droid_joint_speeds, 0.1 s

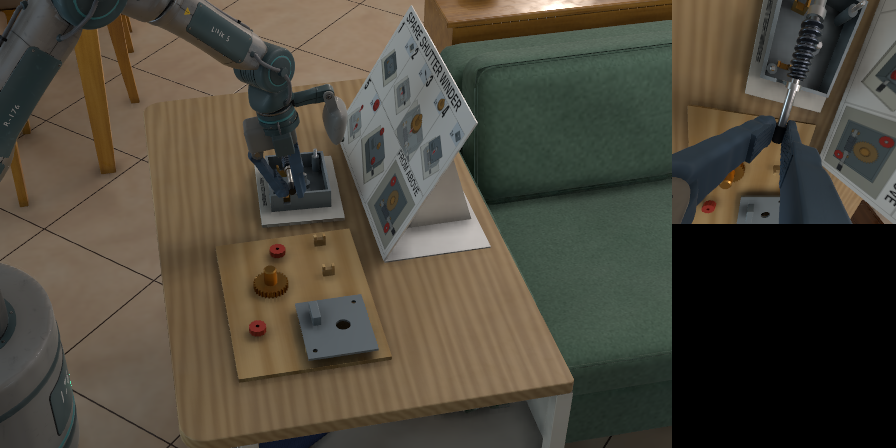R joints -32 39 96 -10 37 129, 565 301 97, 17 -1 -99, 99 -1 17, 12. Torso joints 244. Base. Camera 442 -1267 1239, 10 78 -61, 99 -13 -2

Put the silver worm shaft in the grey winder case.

[-0.11, 0.17, -0.08, -0.04, -0.08, 0.15, 1.00, 0.000, 0.000, 0.000, 0.00]
